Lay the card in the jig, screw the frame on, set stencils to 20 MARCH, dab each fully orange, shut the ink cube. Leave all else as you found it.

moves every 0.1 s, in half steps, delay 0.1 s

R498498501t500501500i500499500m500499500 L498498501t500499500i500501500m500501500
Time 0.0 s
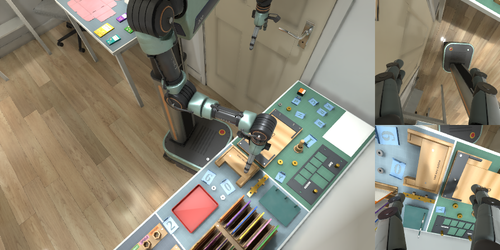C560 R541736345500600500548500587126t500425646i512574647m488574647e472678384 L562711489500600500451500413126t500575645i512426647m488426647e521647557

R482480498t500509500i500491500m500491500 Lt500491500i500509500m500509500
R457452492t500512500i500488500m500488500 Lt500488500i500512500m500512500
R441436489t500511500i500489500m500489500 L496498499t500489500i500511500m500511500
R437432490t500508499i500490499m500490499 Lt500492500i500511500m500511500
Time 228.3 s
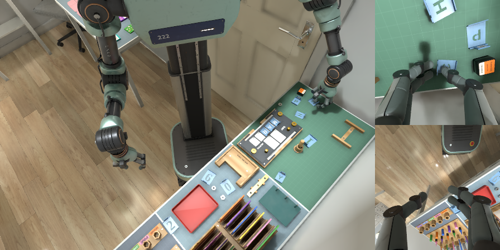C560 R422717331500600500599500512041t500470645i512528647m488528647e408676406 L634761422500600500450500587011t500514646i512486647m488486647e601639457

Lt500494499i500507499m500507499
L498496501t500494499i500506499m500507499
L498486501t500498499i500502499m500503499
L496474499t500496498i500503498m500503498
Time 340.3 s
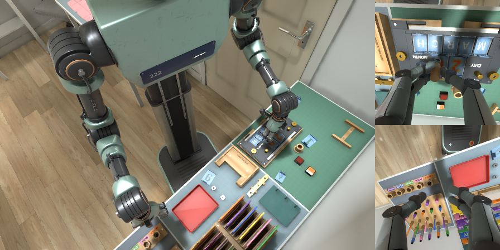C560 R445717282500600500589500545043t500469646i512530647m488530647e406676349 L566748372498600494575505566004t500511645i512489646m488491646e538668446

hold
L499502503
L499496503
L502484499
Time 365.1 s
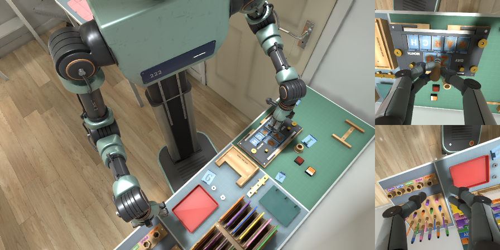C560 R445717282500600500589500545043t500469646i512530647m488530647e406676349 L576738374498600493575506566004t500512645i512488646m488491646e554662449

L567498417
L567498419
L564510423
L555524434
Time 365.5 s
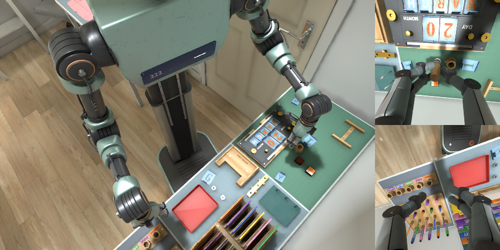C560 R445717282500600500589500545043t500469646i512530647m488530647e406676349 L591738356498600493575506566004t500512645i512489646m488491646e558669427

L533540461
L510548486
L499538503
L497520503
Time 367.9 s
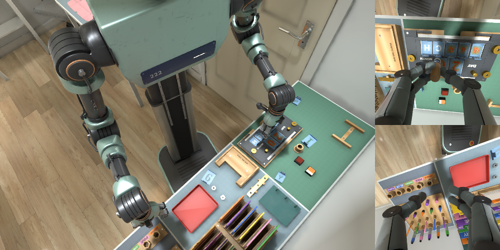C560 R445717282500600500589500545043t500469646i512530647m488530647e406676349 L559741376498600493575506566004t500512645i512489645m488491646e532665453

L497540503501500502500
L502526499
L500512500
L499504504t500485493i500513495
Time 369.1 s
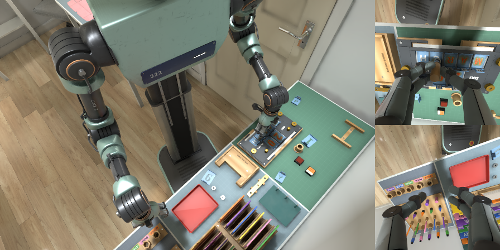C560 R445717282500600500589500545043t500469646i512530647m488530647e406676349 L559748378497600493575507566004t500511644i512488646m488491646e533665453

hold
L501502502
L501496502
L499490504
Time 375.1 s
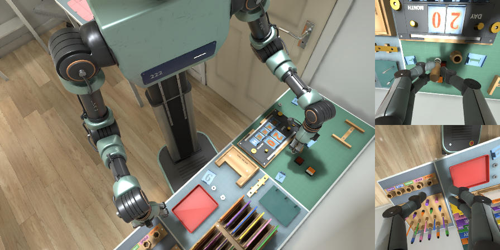C560 R445717282500600500589500545043t500469646i512530647m488530647e406676349 L583738356497600492575507566004t500511644i512488646m488491646e551670435

L403500551
L405502550
L409508549
L418516545
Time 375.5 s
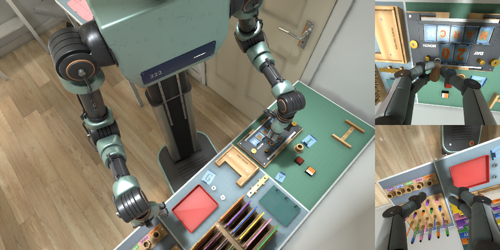C560 R445717282500600500589500545043t500469646i512530647m488530647e406676349 L562738367497600492575507566004t500511644i512488646m488491646e534669446

L447532529
L477546512
L495542504
L502526499
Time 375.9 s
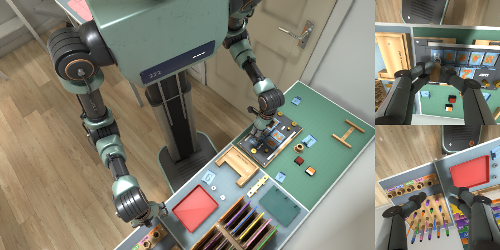C560 R445717282501600500589499545043t500469646i512530647m488530647e406676349 L552746372497600492575508566004t500511644i512488646m488491646e524669447

L502512499
L499504504
L498496505
L497490503
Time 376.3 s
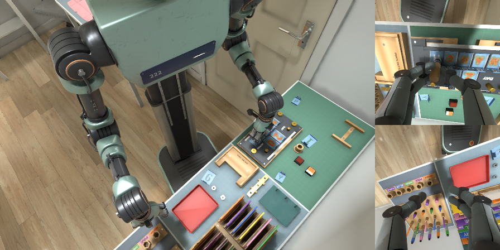C560 R445717282501600500589499545043t500469646i512530647m488530647e406676349 L553748372497600492575508566004t500511644i512488646m488491646e524669447

L492490494
L487496488
L488504491
L496512499
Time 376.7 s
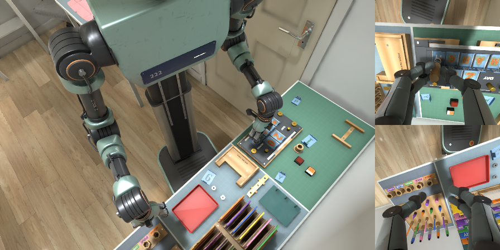C560 R445717282500600500589500545043t500469646i512530647m488530647e406676349 L551747371496600492575508566004t500511644i512488646m488491646e521670445

hold
L499504503
hold
hold
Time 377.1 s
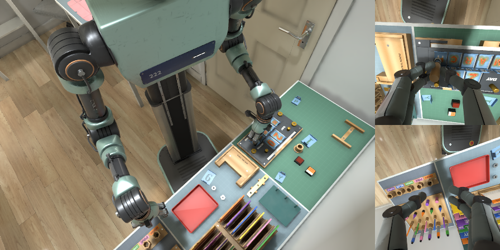C560 R445717282501600500589499545043t500469646i512530647m488530647e406676349 L550748370497600492575508566004t500511644i512488646m488491646e521670445

L501496502
L499490504
L493490511
L489496517
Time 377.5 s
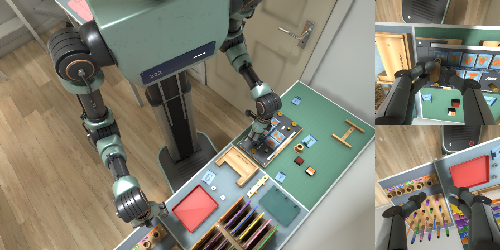C560 R445717282500600500589500545043t500469646i512530647m488530647e406676349 L550747371497600492575508566004t500511644i512488646m488491646e521669446

L489506512
L496512506
L499510503
hold
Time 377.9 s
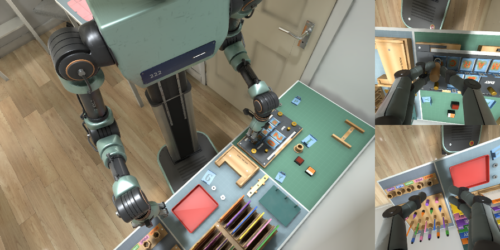C560 R445717282501600500589499545043t500469646i512530647m488530647e406676349 L549748373497600492575508566004t500511644i512488646m488491646e519669447

hold
L501504502
hold
hold
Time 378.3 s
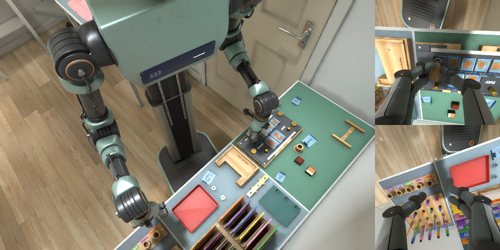C560 R445717282501600500589499545043t500469646i512530647m488530647e406676349 L549748372497600492575508566004t500511644i512488646m488491646e519669447

L499496503
L501490504
L509490507
L513496512
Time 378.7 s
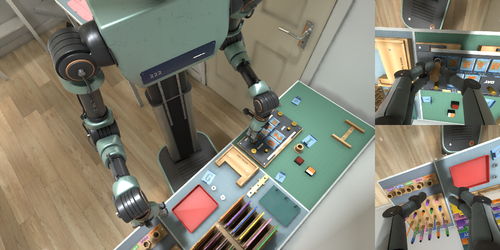C560 R445717282500600500589499545043t500469646i512530647m488530647e406676349 L549747373497600492575508566004t500511644i512488646m488491646e521668448

L510506509
L504512505
L501508502
hold
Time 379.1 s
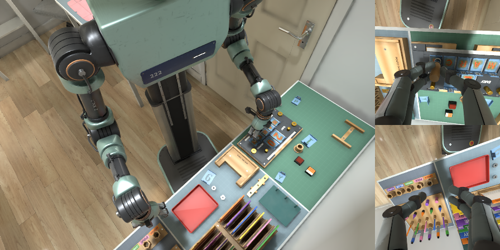C560 R445717282500600500589500545043t500469646i512530647m488530647e406676349 L551748374497600492575508566004t500511644i512488646m488491646e523668449

hold
hold
L499504503
hold
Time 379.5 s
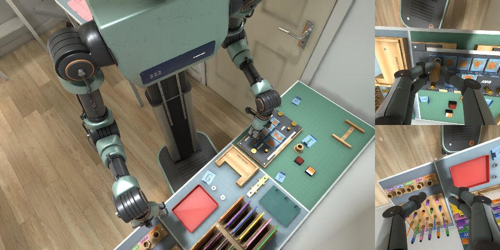C560 R445717282501600500589499545043t500469646i512530647m488530647e406676349 L551748374497600492575508566004t500511644i512488646m488491646e523668449

hold
hold
hold
hold
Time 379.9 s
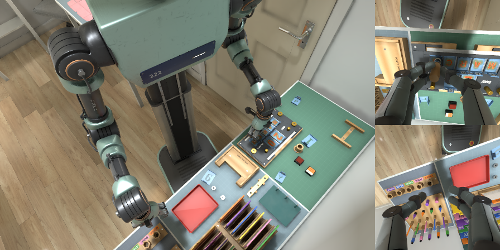C560 R445717282501600500589499545043t500469646i512530647m488530647e406676349 L551748374497600492575508566004t500511644i512488646m488491646e523668449

hold
hold
L498496501
L500484500
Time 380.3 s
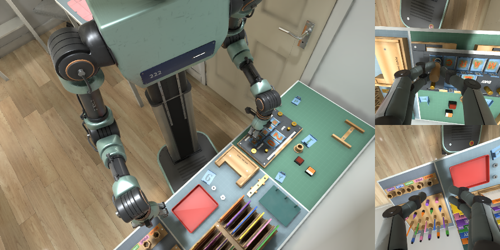C560 R445717282501600500589499545043t500469646i512530647m488530647e406676349 L551748374497600492575508566004t500511644i512488646m488491646e522668449

L507460495
L518442492
L538452482
L556472472
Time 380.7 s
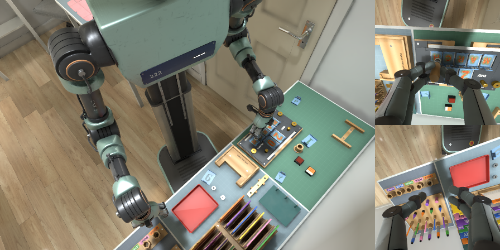C560 R445717282501600500589499545043t500469646i512530647m488530647e406676349 L554739373497600492575508566004t500511644i512488646m488491646e530667450

L557486469
L545492476
L523496488
hold
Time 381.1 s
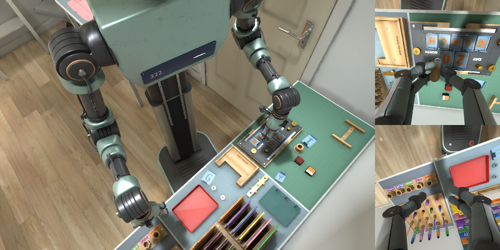C560 R445717282500600500589500545043t500469646i512530647m488530647e406676349 L565736367496600493575508566004t500511644i512488646m488491646e540668445

hold
hold
hold
hold
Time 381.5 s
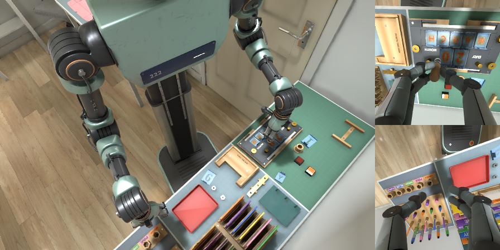C560 R445717282500600500589500545043t500469646i512530647m488530647e406676349 L564736367497600492575508566004t500511644i512488646m488491646e540668445

L500500500
L500502500
hold
hold
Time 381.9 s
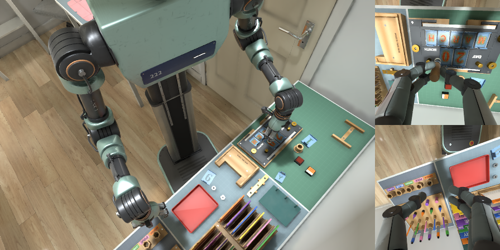C560 R445717282500600500589500545043t500469646i512530647m488530647e406676349 L565737367496600493575508566004t500511644i512488646m488491646e540668445

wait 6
L499496503
hold
hold
hold
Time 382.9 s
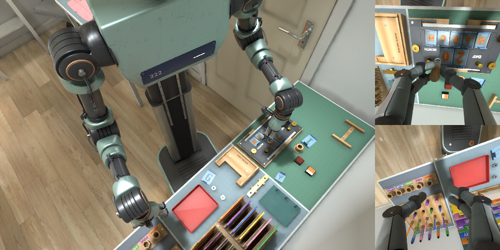C560 R445717282500600500589500545043t500469646i512530647m488530647e406676349 L565737367496600492575508566004t500511644i512488646m488491646e540668445

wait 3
L537500498
L576502493500498500500
L596504490
L600504490
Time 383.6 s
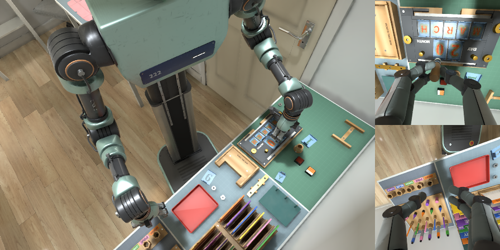C560 R445717282501600500589499545043t500469646i512530647m488530647e406676349 L578737365496600493574508567004t500511644i512488646m488491646e552666443

L600504490
L590504492
L564514495
L539522497
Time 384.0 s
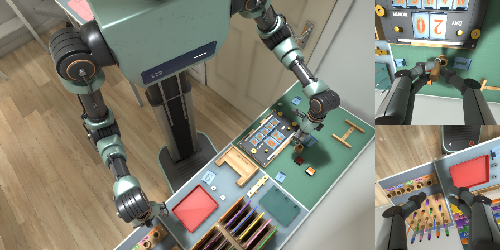C560 R445717282500600500589500545043t500469646i512530647m488530647e406676349 L597740363496600493574508567004t500511644i512488646m488491646e564663436

L516516499
hold
hold
hold
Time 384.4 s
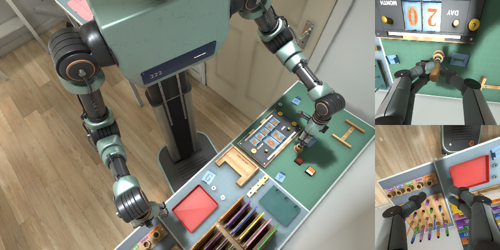C560 R445717282500600500589500545043t500469646i512530647m488530647e406676349 L600742363496600493574508567004t500511644i512488646m488491646e564664434

hold
hold
hold
L499498503
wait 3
L498518501
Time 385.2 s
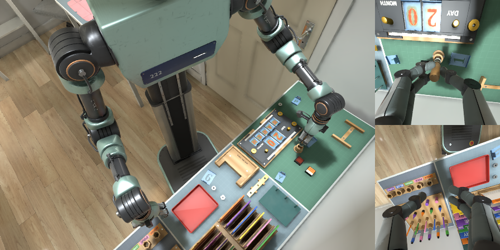C560 R445717282500600500589500545043t500469646i512530647m488530647e406676349 L600742363496600493574508567004t500511644i512488646m488491646e564664435

L498536501
L498542501
L500536500
L498522501
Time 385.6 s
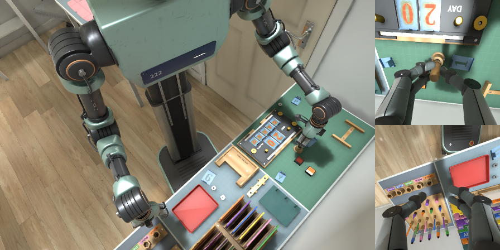C560 R445717282500600500589500545043t500469646i512530647m488530647e406676349 L600750363496600493574508567004t500511644i512488646m488491646e561667431

hold
hold
hold
Lt500493497i500507498m500505498
Lt500501500i500501500m500501500
